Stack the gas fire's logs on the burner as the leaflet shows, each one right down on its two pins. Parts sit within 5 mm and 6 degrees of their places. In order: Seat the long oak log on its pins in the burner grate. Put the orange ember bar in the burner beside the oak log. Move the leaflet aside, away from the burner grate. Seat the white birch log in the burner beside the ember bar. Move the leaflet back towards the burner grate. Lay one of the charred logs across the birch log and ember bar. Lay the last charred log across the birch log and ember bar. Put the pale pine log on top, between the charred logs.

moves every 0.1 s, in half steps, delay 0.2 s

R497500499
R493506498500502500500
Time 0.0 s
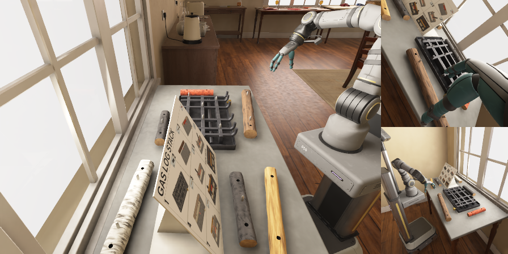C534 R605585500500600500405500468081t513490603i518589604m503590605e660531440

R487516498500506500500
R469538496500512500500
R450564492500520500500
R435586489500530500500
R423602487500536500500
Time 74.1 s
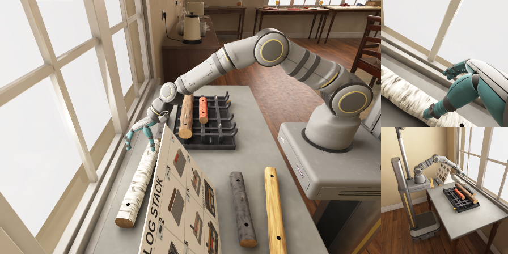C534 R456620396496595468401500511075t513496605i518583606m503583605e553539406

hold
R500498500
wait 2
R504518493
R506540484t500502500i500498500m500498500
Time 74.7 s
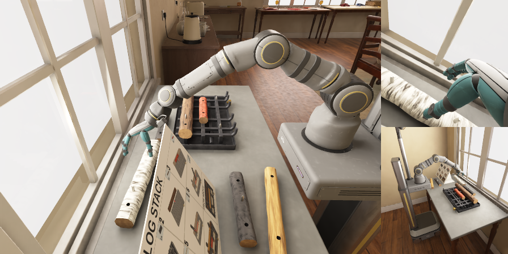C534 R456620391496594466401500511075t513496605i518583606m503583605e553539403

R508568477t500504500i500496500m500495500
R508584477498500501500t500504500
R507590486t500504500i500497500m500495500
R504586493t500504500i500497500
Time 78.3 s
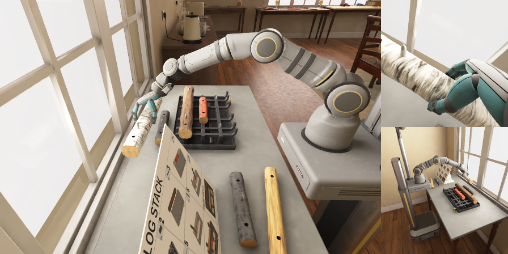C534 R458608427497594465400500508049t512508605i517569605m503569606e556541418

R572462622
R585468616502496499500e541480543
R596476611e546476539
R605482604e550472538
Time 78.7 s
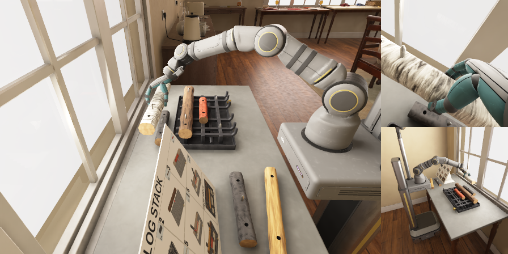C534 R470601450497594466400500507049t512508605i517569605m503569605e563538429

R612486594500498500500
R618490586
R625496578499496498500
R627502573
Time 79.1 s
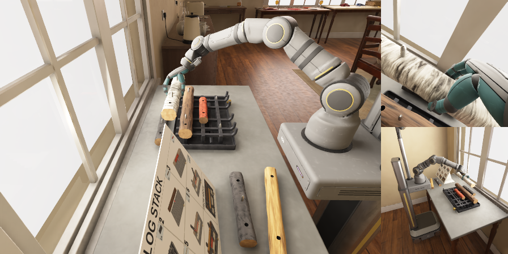C534 R485599465498594466400500506049t512508605i517569605m503569606e569534434

R630508567
R632516560500498500500
R630528552
R626542547500498500500
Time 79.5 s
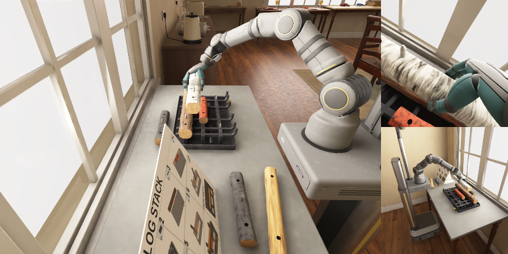C534 R506600477498594466400500504049t512508605i517569605m503569606e579530439

R611556536
R587564524499498498500
R559562513
R535550505
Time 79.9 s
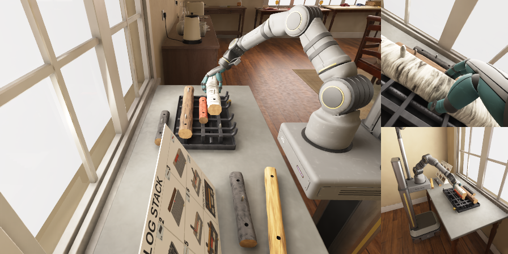C534 R526607484498594466400499504049t512508605i517569605m503569606e588528442

R517530502
R506514500
hold
R500498500
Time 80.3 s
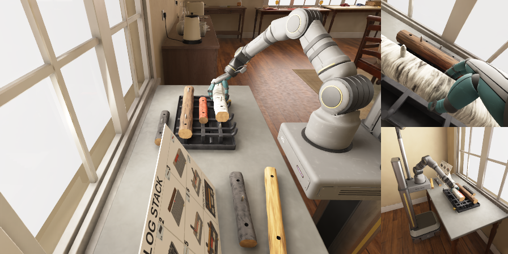C534 R532616485499594466400500503049t512508605i517569605m503569606e591531446

hold
hold
R499508498
R499522496502500499500
R499532496
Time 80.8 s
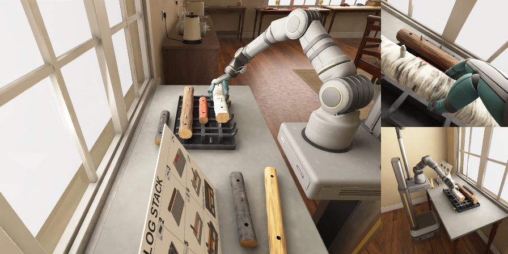C534 R532616486499594466400500503049t512508605i517569605m503569606e591531446

R499534496
R499530498
R500526500
R500522500
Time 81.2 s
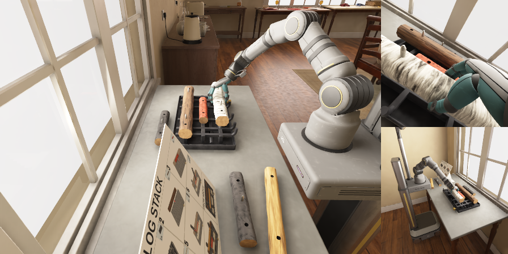C534 R532621485500594466400500503049t512508605i517569605m503569606e590533447

R500520500
R500518500
R500520500
R500520500
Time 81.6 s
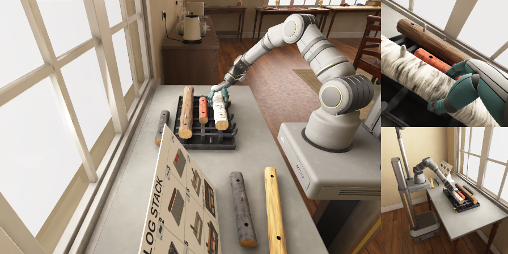C534 R532625485499594466400500503049t512508605i517569605m503569606e590535449

R499518498
R499512498
hold
hold
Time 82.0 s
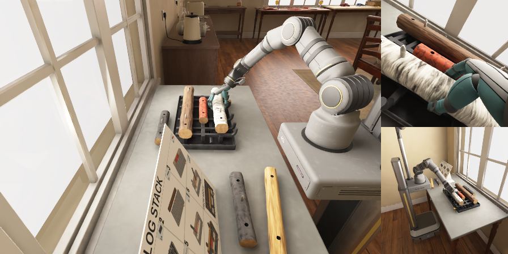C534 R533630485499594466400500503049t512508605i517569605m503569606e590538450

hold
Rt501511499i500493499m500496499
Rt499500500i500500501m500499500
R498496499t500499500i500501500m500501500
R498494501t500499500i500502500m500502500
R499484498501500502500t500499500i500502500m500503500
R500466500i500501500m500501500
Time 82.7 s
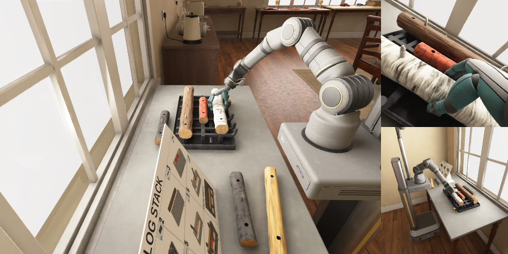C534 R532630485499594467400500503053t512505604i517570605m503571606e590538450

R499436498t500498500i500502500m500502500
R497406497t500499500
R493380489t501500500i500502500m500502500
R489368482
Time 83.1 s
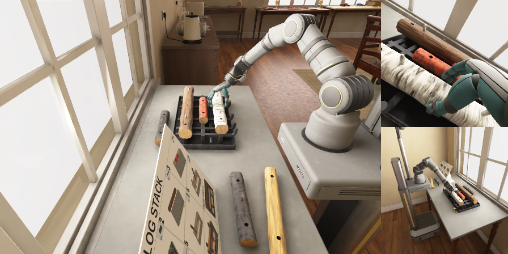C534 R532623485498594467400499503056t512504604i517572605m503572606e590535449

R480364470502500499500
R472368456t500501500
R459378439504500499500
R450392422
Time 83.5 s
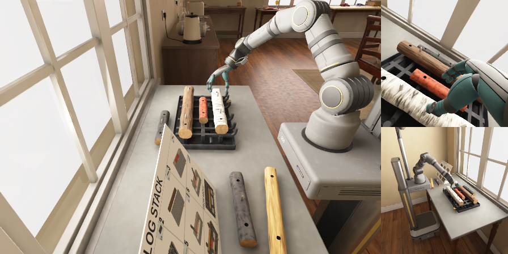C534 R530600481499595468400499503057t513504604i517574605m503574606e592522438

R440410408504500499500
R435426397504498499500
R431442388506498500500
R429456382506498500500
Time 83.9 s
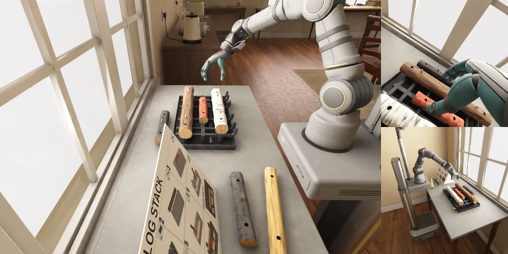C534 R522585470499595470400500503057t513504604i517574605m503574606e593515429

R428468377508500500500
R429476374508500500500
R430480372508500500500
R434484371506500500500
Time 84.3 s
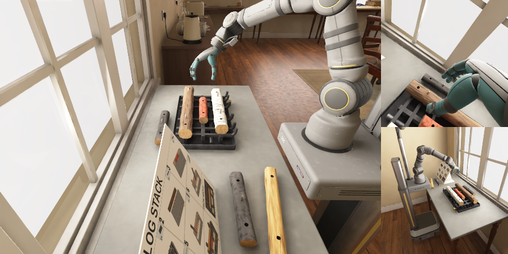C534 R511578450499596474400500503057t513504604i517574605m503574606e593509418

R436486370508498500500
R440490369508498500500
R443490366509498502500
R447492365509500502500
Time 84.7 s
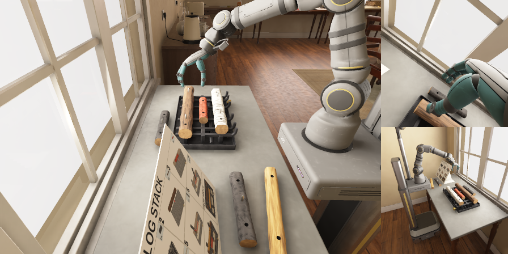C534 R500575429500598478400500502057t513504604i517574605m503574606e594507410

R451492364509500502500
R455494363508500500500
R458494360508500500500
R462494359508500500500
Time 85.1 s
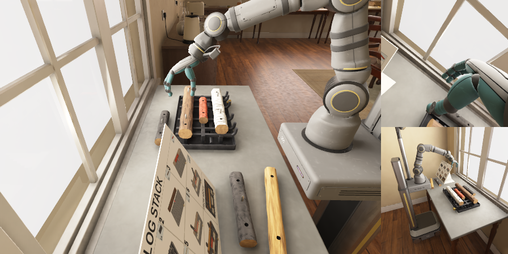C534 R491574407500599483400500502057t513504604i517574605m503574606e592507404

R466494358508500500500
R470494359508500500500
R474494358509500502500
R478492357509500502500
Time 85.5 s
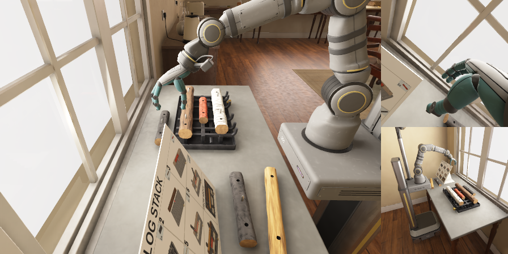C534 R485573384500599488400500501057t513504604i517574605m503574606e588508399

R484492357509500502500
R488490356508500500500
R493490357508500500500
R495492358508500500500
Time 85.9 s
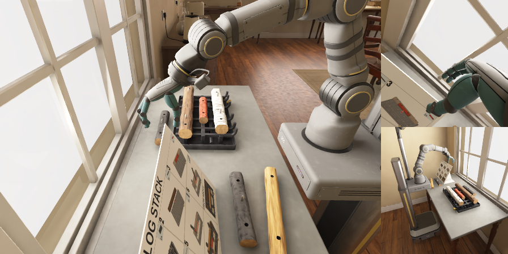C534 R482572361500600494400500501057t513504604i517574605m503574606e582510392

R499494364506500500500
R501498373506498500500
R503504402504498501500
R503508435
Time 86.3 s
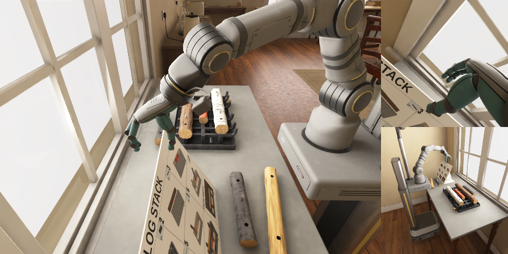C534 R481571337500600499400500501057t513504604i517574605m503574606e575516382

R502508468
hold
hold
hold
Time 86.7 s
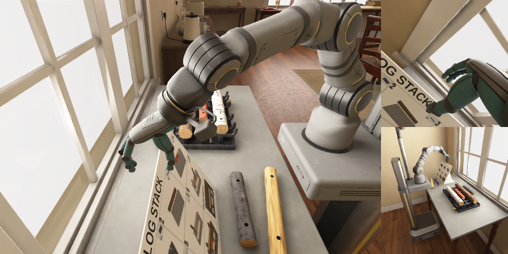C534 R482572326500600500400500500057t513504604i517574605m503574606e572521375

hold
hold
hold
R499498504
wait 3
R486512504501502487500t500503500i500498500m501497500
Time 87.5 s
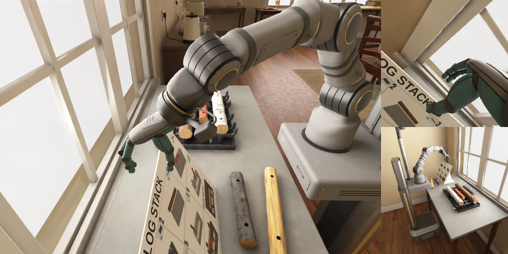C534 R482572326500600500400500500057t513504604i517574605m503574606e572521374

R478528504501502473500t500505500i500496500m501495500
R485546504500500461500t500505500i500496500m500495500
R503556503499500459500t500507500i500493500m500493500
R518552504499500471500t500511500i500489500m500489500
R523544502t500505500i501494500m500495500
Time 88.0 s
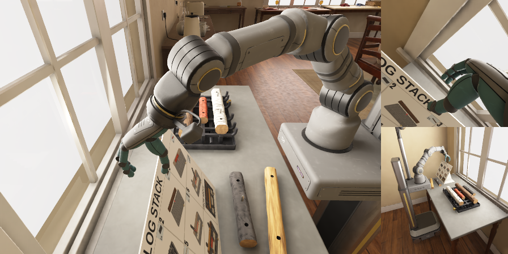C534 R479576326511599501401511501050t513508604i517570605m504570606e566528373

R518530504t500505499m500498499
R511518503t500501500i500498500m500497500
R505510503t500503500i500496500m500496500
Rt500503500i500496500m500496500
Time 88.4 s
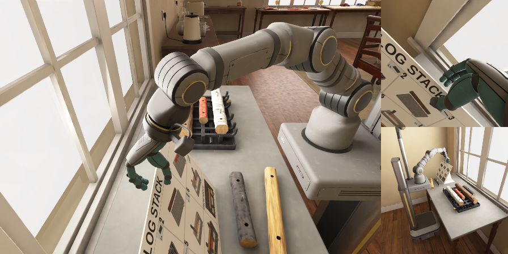C534 R483584326524597500403524501034t513516604i518562605m504562605e563531372

Rt500501500i500498500m500499500
Rt500505499i500496499m500498499
Rt500504500i500495500m500495500
Ri500495500
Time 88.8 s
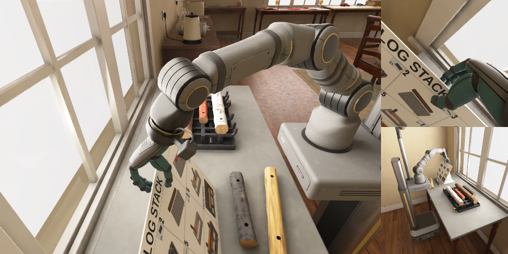C534 R483585327524597500403524501027t513519604i518559605m504559605e563530373

Rt500503500i500496500m500496500
Rt500503500i500495500m500495500
Rt500503500i500495500m500495500
Rt500503500i500495500m500495500
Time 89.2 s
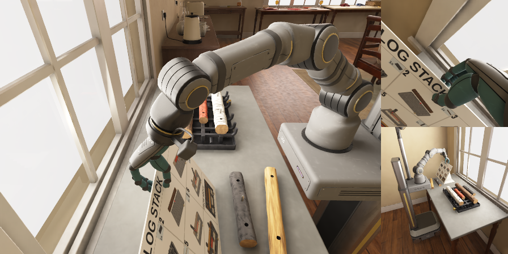C534 R483585327524597500403524501018t513523604i518553605m504554605e563530373

Rt500503500i500495500m500495500
Rt500504500i500495500m500495500
Ri500495500m500495500
Rt500504501i500495500m500495500
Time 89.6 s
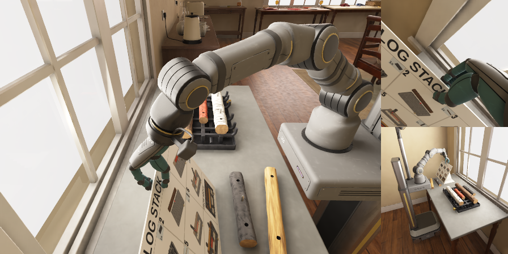C534 R483585327524597500403524501007t513527604i518546606m504547605e563530373

Rt500504500m500499499
R502498501t500505500m500501499
R509494502t500504499i499496499m500498499
R519490503t500508497i499494498m500496499
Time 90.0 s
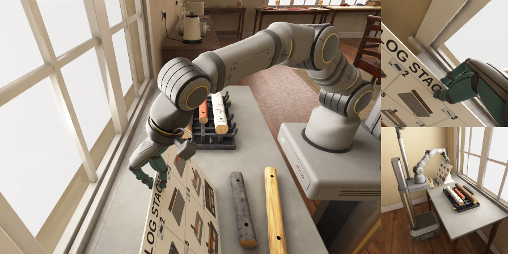C534 R483585327524597500403524501002t513529605i518543606m504544605e563530373

R533482501t501511496i499491497m500495499
R546478502t501511496
R558474501
R565474501
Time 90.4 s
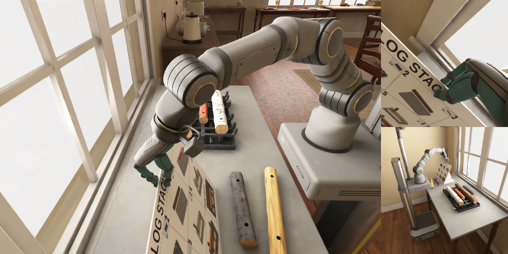C534 R487583327524597500403524501000t513531605i518542605m503543605e565528373

R566472501
R561474502
R542476503499504498500
R522476506499506498500
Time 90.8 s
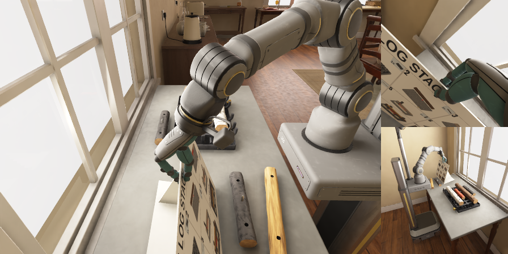C534 R497579326523597500403523501000t513531604i518542605m503542605e573520376

R509478516
R503478528500504500500
R504480545
R503484559
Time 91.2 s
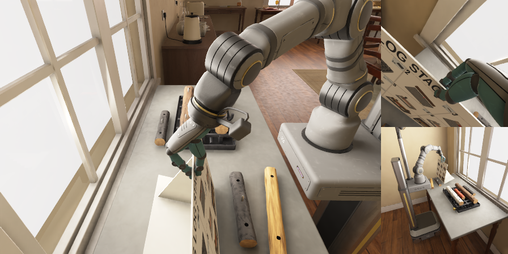C534 R501576327524597499403524503000t513531604i518542605m503542605e577516378

R506488575
R507492587
R508496599
R510496607i499493497m500496497
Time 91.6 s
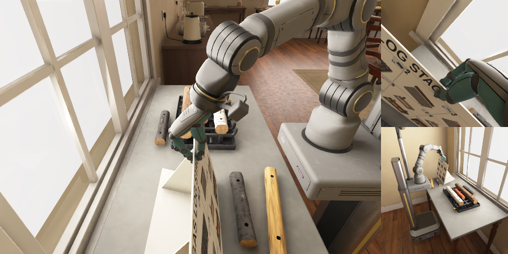C534 R502574337524597499403524504000t513531604i518542605m503542605e581513382

R510498607
R510500601
R507502589
R506506577
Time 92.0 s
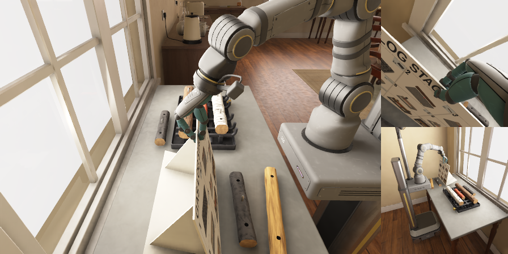C534 R504574354523597499403523504000t513531604i518542605m503542604e587508388

R504508563
R503510549
R502510532
R499510519
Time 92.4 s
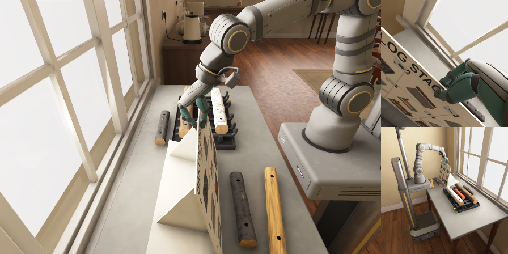C534 R505575366523597499403523504000t513531604i518542605m503542604e592506392

R490512509
R478516504
R459520503
R445522502
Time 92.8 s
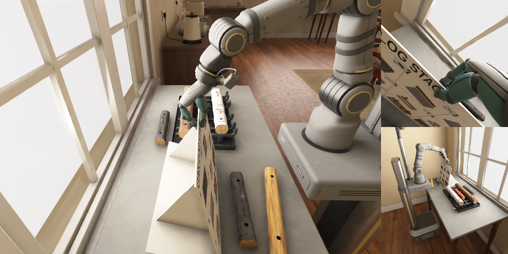C534 R504577369524597499403524504000t513531604i518542605m503542604e592506393

R434524501
R432528502
R438528500
R451524501
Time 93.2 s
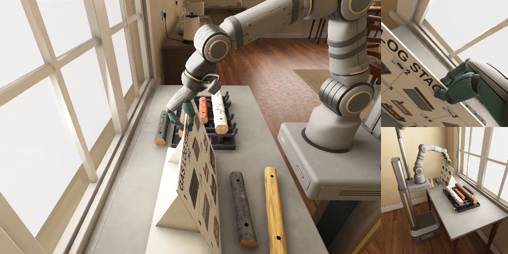C534 R495581369524597499403524504000t513531604i518542605m503542604e585509392

R469516500
hold
hold
hold
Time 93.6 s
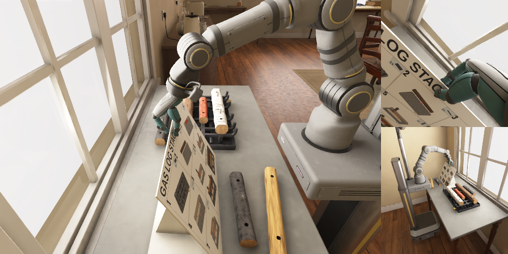C534 R488584369524597499403524504000t513531604i518542605m503543605e576514391

R501500502
hold
R501502502t500505498i499497499m501498499
R500504500t499500500i500499500m500499500
R498498499500496506500t500499500i500501500m500501500
R494484500499494519500t500498500i500501500m499502500
R485464500501492533500t500498500i500502500m500503500
